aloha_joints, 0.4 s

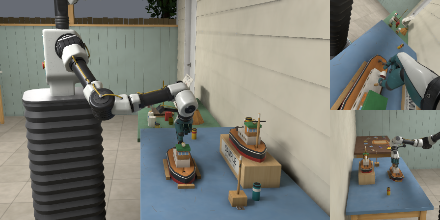R joints 16 51 83 86 -92 -76, 417 -435 110, 3 1 -100, 27 96 2, 19, tips 15 23 124, 16 71 126, 7 43 74, -10 41 65, -21 39 59. Torso joints 448. Base. Camera -97 -1679 577, 33 91 -24, 94 -34 1
[0.286, 0.886, 1.453, 1.509, -1.613, -1.318, 0.19, 0.015, 0.023, 0.124, 0.016, 0.071, 0.126, 0.007, 0.043, 0.074, -0.010, 0.041, 0.065, -0.021, 0.039, 0.059, 0.448, 0.000, 0.000, 0.000]

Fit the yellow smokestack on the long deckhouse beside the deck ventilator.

[0.293, 0.961, 1.529, 1.586, -1.626, -1.239, 0.19, 0.015, 0.023, 0.124, 0.015, 0.071, 0.126, 0.007, 0.043, 0.074, -0.010, 0.040, 0.066, -0.021, 0.040, 0.059, 0.448, 0.000, 0.000, 0.000]
